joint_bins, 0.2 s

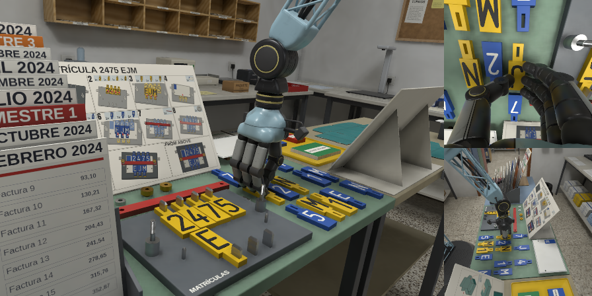R joints 12 50 20 105 -31 30 -76, 703 37 33, 0 0 -100, -25 97 0, 12, tips 0 -19 177, 30 17 179, 0 16 180, -30 16 179. Torso joints 624. Base. Camera 97 511 335, 82 -49 -29, -49 -87 9

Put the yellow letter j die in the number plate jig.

129 127 128 128 128 128 128 0 128 146 118 128 119 124 128 118 124 128 118 124 128 128 128 128
